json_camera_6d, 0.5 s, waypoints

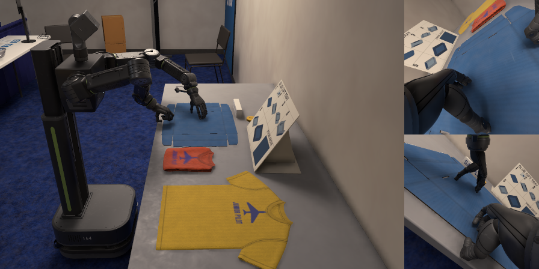R -194 -66 1861, 11 88 46, 99 -12 -3, 19, tips 14 17 90, 14 62 91, 5 37 62, -8 34 56, -18 33 50. L -32 -109 1930, 2 90 45, -53 -37 76, 81, tips 13 10 102, 18 -89 104, 3 -91 105, -11 -90 102, -24 -88 86. Base. Camera 808, 1 -89 -46
{"right": {"position": [-0.194, -0.066, 1.861], "rotation": [-0.030, -0.463, 0.886, 0.993, -0.115, -0.026], "gripper": 0.019, "thumb": [0.014, 0.017, 0.090], "index": [0.014, 0.062, 0.091], "middle": [0.005, 0.037, 0.062], "ring": [-0.008, 0.034, 0.056], "little": [-0.018, 0.033, 0.050]}, "left": {"position": [-0.032, -0.109, 1.930], "rotation": [-0.848, 0.251, -0.466, -0.529, -0.368, 0.765], "gripper": 0.081, "thumb": [0.013, 0.010, 0.102], "index": [0.018, -0.089, 0.104], "middle": [0.003, -0.091, 0.105], "ring": [-0.011, -0.090, 0.102], "little": [-0.024, -0.088, 0.086]}, "base": [0.000, 0.000, 0.000]}

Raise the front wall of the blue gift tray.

{"right": {"position": [-0.192, -0.065, 1.863], "rotation": [-0.031, -0.464, 0.885, 0.993, -0.114, -0.026], "gripper": 0.019, "thumb": [0.013, 0.017, 0.090], "index": [0.014, 0.062, 0.091], "middle": [0.005, 0.037, 0.063], "ring": [-0.008, 0.034, 0.056], "little": [-0.018, 0.032, 0.050]}, "left": {"position": [-0.034, -0.098, 1.937], "rotation": [-0.851, 0.240, -0.467, -0.525, -0.397, 0.753], "gripper": 0.072, "thumb": [0.012, 0.006, 0.103], "index": [0.018, -0.089, 0.104], "middle": [0.005, -0.073, 0.108], "ring": [-0.011, -0.090, 0.102], "little": [-0.024, -0.088, 0.086]}, "base": [0.000, 0.000, 0.000]}
